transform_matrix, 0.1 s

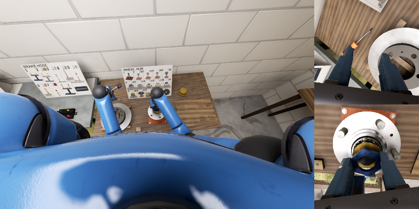R 386 30 171, 0 0 -100, 44 -90 0, 45. L 425 350 247, 39 16 -91, -77 -48 -41, 44. Base. Camera 89 4 917, 40 3 -92, 8 -100 0
right matrix: 0.900 0.435 -0.002 0.386 0.435 -0.900 0.002 0.030 -0.001 -0.003 -1.000 0.171; gripper: 0.045
left matrix: 0.503 -0.771 0.390 0.425 -0.861 -0.484 0.156 0.350 0.069 -0.414 -0.907 0.247; gripper: 0.044
base: 0.000 0.000 0.000

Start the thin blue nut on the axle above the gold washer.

right matrix: 0.900 0.436 0.006 0.386 0.435 -0.900 0.003 0.030 0.007 0.000 -1.000 0.168; gripper: 0.035
left matrix: 0.503 -0.771 0.390 0.425 -0.861 -0.484 0.155 0.350 0.069 -0.414 -0.908 0.247
base: 0.000 0.000 -0.001
